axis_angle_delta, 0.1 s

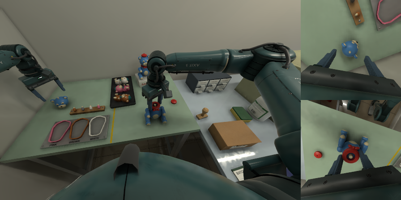R 427 -89 94, 0 0 -100, -49 87 0, 50. L 594 433 94, -1 0 -100, -78 63 0, 86. Base. Camera 109 -13 451, 70 -12 -71, -17 -99 0

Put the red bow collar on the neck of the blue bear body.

right position: 0.0 0.0 -0.5; gripper: 4.0
base: 0.0 0.0 0.0
